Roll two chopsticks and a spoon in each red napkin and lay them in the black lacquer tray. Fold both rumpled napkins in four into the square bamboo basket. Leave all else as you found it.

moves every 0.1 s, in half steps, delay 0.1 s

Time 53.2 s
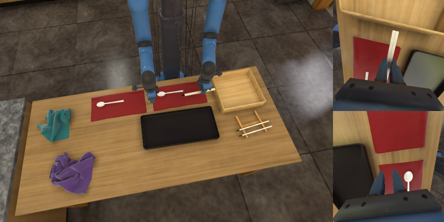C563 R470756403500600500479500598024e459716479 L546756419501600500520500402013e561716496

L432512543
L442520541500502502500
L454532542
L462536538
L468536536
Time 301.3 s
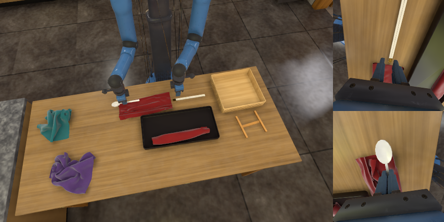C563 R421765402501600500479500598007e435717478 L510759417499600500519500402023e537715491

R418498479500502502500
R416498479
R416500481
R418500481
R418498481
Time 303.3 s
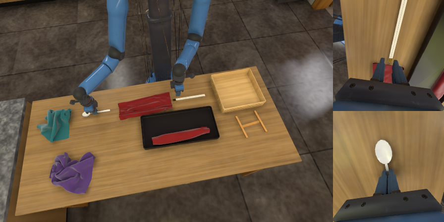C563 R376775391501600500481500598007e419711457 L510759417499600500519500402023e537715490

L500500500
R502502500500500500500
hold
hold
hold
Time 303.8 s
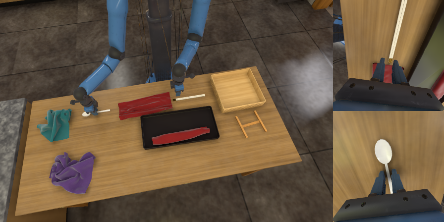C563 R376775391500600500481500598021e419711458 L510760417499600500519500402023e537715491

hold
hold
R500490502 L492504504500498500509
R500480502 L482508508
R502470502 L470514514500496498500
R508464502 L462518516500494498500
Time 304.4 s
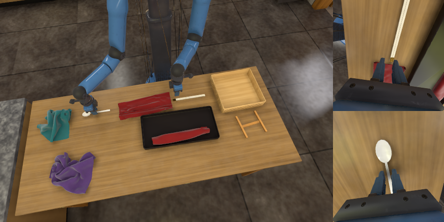C563 R376772391500600500481500598021e419711458 L507761418500600500520500402027e537715491

R524470508500498500500 L466518516
R540482514498496500500 L472514514500498500500
R552492517498496500500 L480510512498498500500
R560500519498496498500 L486508508
R562502521498496498500 L488508508498500500500
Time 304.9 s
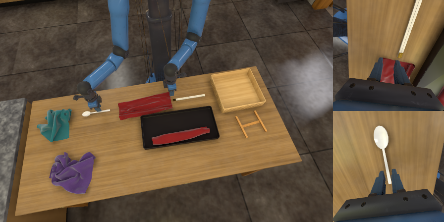C563 R386767394500600499478501598021e424713463 L499765421501600499523499403032e536716492

R562502521498496500500 L486510508498500500500
R562504521498496500500 L486510508498500500500
R562504521498494498500 L488508506498498500500
R562504521 L486508508496498500500
R560502521498496500500 L486508508
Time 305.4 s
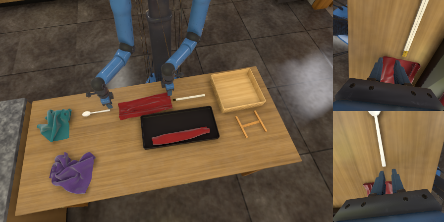C563 R405768400501600497474503597021e433716476 L495768423501600497524496403032e536716494

R558502519498496500500 L488508508498500500500
R554502519498496498500 L488508508
R540502514498496498500 L490506506
R526502508 L494504502
R512500502
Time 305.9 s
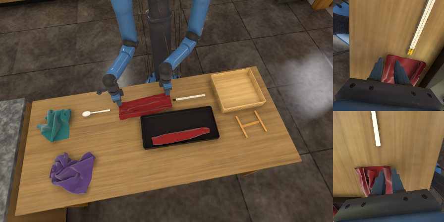C563 R416768404501600495471505596021e436717484 L493770425501600496524495403032e536716494

L500500500498500500500
hold
hold
R500502500500500500511
R500506500 L500502500
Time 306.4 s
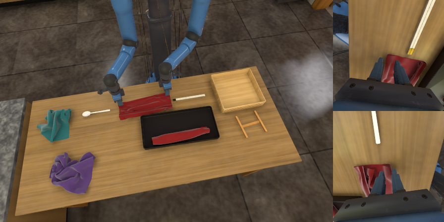C563 R417769404501600495471505596021e437717484 L493770425501600495524495403032e536716495

R500508502 L500508500
R500512502 L498510500
R500514500 L498510502
R500514500 L498510502
R500514502 L500512502
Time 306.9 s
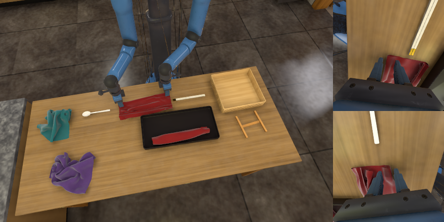C563 R417772404501600495471505596032e437717485 L492772425502600495524495403032e536716495

R500514502 L500512500
R500514500 L498512500
R500514500 L498510500
R500510500 L500506500
R498504500 L500504500
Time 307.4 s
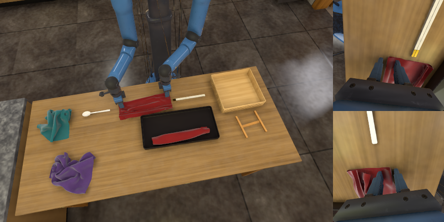C563 R417776405501600495471505596032e437717485 L492775425502600495524495403032e536716495

R498504500
hold
hold
R500504500500500500497 L500502500500500500497
hold
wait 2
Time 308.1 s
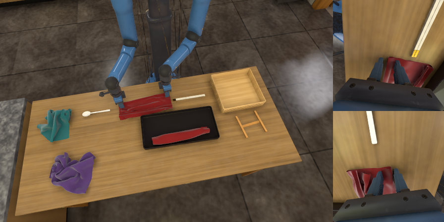C563 R417776405501600496471504596029e437717485 L492775425501600495524495403029e536716495

R500502498498500500497 L500502500500500500497
hold
R500504498500500500497 L500502500500500500497
hold
R500502498500500500497 L500502500502500500497
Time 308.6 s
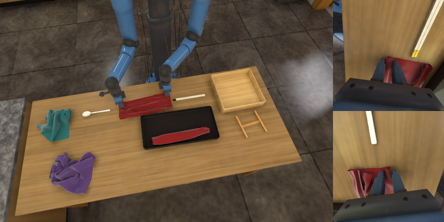C563 R417776405501600496471505596024e437717485 L492775425501600495524494403023e536716495

hold
R500504500500500500497 L500502500500500500497
hold
R500502502500500500497 L500502500500500500497
hold
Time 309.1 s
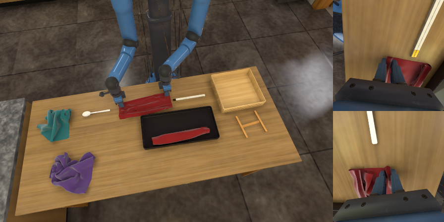C563 R417776405501600495471505596015e437717485 L492775425501600495524495403015e536716495

R500504500500500500497 L500502500500500500497
hold
R500504502500500500497 L500502500500500500497
hold
R500504500502500500497
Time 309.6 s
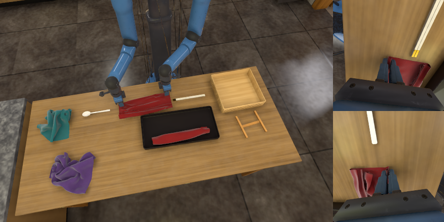C563 R417776405501600494471506595008e437717485 L492775425501600495524494403010e536716495

hold
R500504500500500500497 L500502498502500500497
L500502498502500500507
L500502500500500500507
R500504500502500500507 L500502500
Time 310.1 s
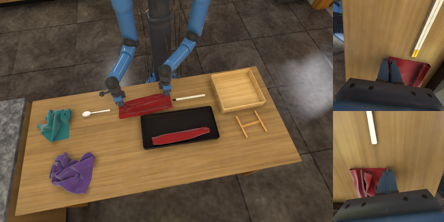C563 R417776405501600494471506595002e437717485 L492775425501600495524495403010e536716494

hold
hold
hold
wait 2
R500496500498500498500 L500496498
R500486500 L500486498498500500500
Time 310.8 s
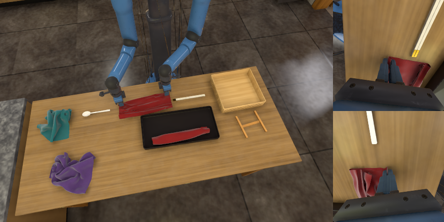C563 R417775405501600495471505596002e437717485 L492775425501600495524495403009e536716494

R498470500496504498500 L500470496494502500500
R498458502494506498500 L500458496492504498500
R498452502492504498500 L500452494492504498500
R498450500490504498500 L500450494492502498500
R500450496490504498500 L502450488490502498500
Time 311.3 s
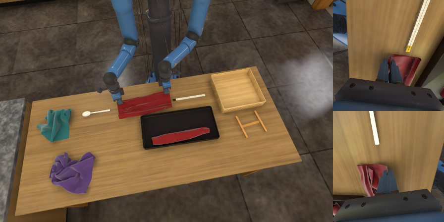C563 R417767405502599490474510596002e437717487 L492767424502599490522490403009e536716496

R500450492488504498500 L502450484486502498500
R500450486484504496500 L502450480484502496500
R500450482482502496500 L502452478484500496500
R502452482484502496500 L502452478482500496500
R502452482484502496500 L502452478482500496500
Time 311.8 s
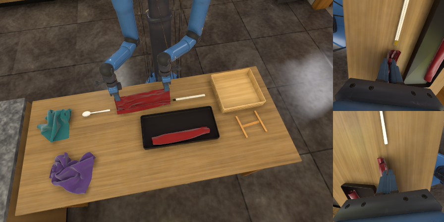C563 R417752402505597475478525594002e438717489 L493752419505597475520475405009e536716495

R502450482482502496500 L502450478482500496500
R500450482482502496500 L502450476482500496500
R500452482482502496500 L504452476482502496500
R502452482482502496500 L504452478482502496500
R502450482482502496500 L502450478482500498500
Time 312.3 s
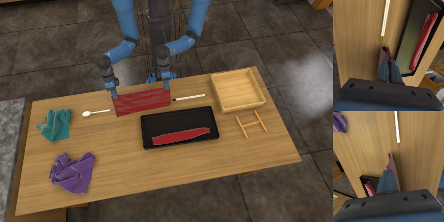C563 R417740397508592461481540590002e438717489 L493740413508592461518460410009e534716495

R500450482482502496500 L502450476482500498500
R500452482482502496500 L502452478484500496500
R502456484484500496500 L502454480484500496500
R502466488488500498500 L502466484488500498500
R500478492492500498500 L502478490492500498500
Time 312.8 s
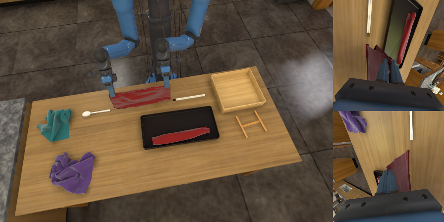C563 R418726392511584447484554582002e438717488 L494726407510584447516446418009e533715493

R500488496
hold
L500500500
hold
hold
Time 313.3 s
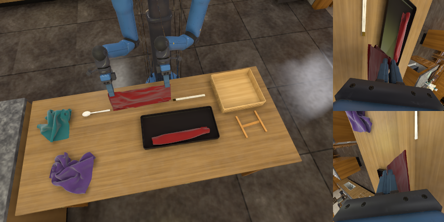C563 R418723391511582444484557580002e438717487 L494723406511582444516443420009e532715492

hold
hold
hold
hold
hold
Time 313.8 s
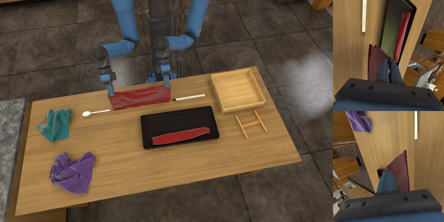C563 R418723391511582444484557580002e438717487 L494723406511582444516443420009e532715492

hold
hold
hold
hold
hold
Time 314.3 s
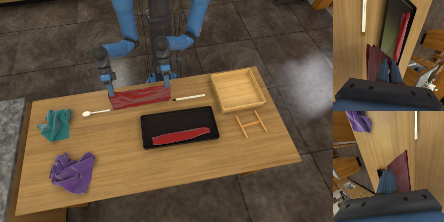C563 R418723391511582444484557580002e438717487 L494723406511582444516443420009e532715492

hold
hold
hold
hold
hold
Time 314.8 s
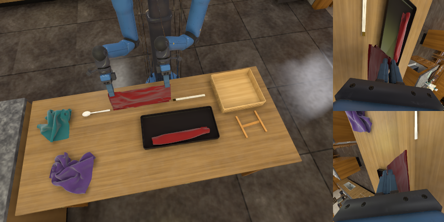C563 R418723391511582444484557580002e438717487 L494723406511582444516443420009e532715492

hold
hold
hold
hold
hold
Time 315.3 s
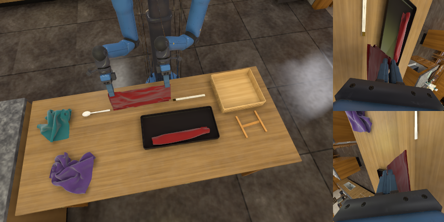C563 R418723391511582444484557580002e438717487 L494723406511582444516443420009e532715492

hold
hold
hold
hold
hold
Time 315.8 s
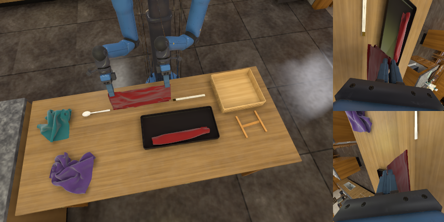C563 R418723391511582444484557580002e438717487 L494723406511582444516443420009e532715492

hold
hold
hold
R500502494 L500502494
R500504486 L500504486
R500508476502502502500 L498508476502500502500
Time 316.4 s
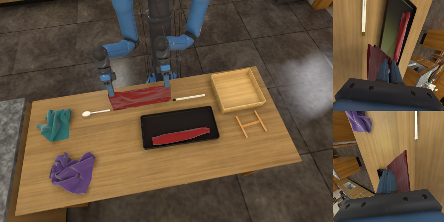C563 R418724390511582444484557580002e437717486 L494724405511582444516443420009e532715491

R500512468504502502500 L498510468504502502500
R500514466504500500500 L500514466504500500500
R498518470504500500500 L500516470504500500500
R498522484506500502500 L498524484506500502500
R498528500508500502500 L498528500506500502500
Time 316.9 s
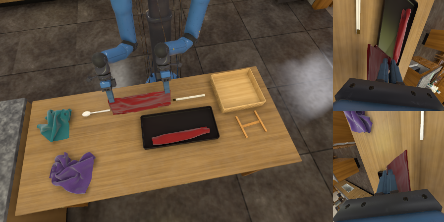C563 R417728382510584447484554583002e435717480 L494728397510584447516446417009e530714487

R496534512508500502500 L498532514508500502500
R496536520508500502500 L496536520510500502500
R496536526510500502500 L496538524510500502500
R496536528510500502500 L496536528510500502500
R494536528510500502500 L494536530512500502500
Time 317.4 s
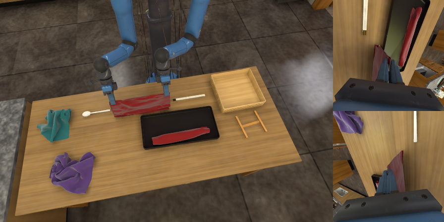C563 R416738387509589454483546587002e436717484 L493737401509589454517453413009e531715489

R494534530512500502500 L494534530512500502500
R496534532512500502500 L496532530510500502500
R496532532512500502500 L496532532510500502500
R494532530510500502500 L494532532512500502500
R494532530510500502500 L494534532512500502500
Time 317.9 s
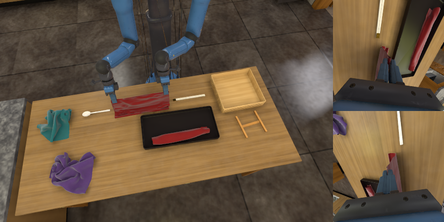C563 R415747395507593464482537591002e438717488 L492747410507593464518463409009e533715493

R494532532512500502500 L494534532512502502500
R494532532512500502500 L496532530510500502500
R496532532510500502500 L494532530510500502500
R496532532510500502500 L494532532510500502500
R494530532510500502500 L494530534512500502500
